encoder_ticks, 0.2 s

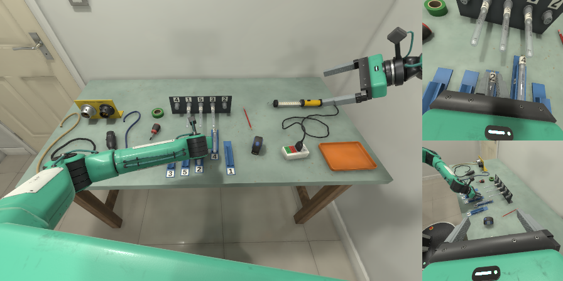R joints 51 49 -27 95 -76 78 -55, 645 -258 359, 25 80 -54, 97 -16 20, 110. L joints 47 31 -76 99 8 -77 -98, 656 143 32, 70 14 -71, 19 -98 0, 17. Torso joints 692. Camera 132 10 678, 63 9 -77, 14 -99 0
2626,2608,1736,3133,1185,2930,1422,110,2588,2402,1188,3173,2144,1171,937,17,692

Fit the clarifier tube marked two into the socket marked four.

2626,2608,1736,3133,1185,2930,1422,110,2591,2403,1190,3180,2148,1165,935,9,692
